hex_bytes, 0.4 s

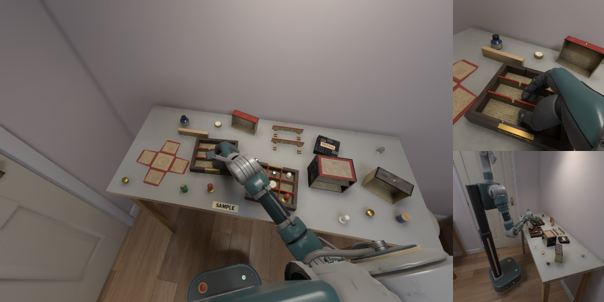R -45 641 398, -50 86 12, 12 -7 99, 18, tips 15 30 124, 24 64 125, 7 64 125, -10 41 65, -21 39 59. Base. Camera 666, 0 83 56, 100 0 0

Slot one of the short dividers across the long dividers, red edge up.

85E80E751800800800CE88008008008008008008008008008007F2808800800800800800800
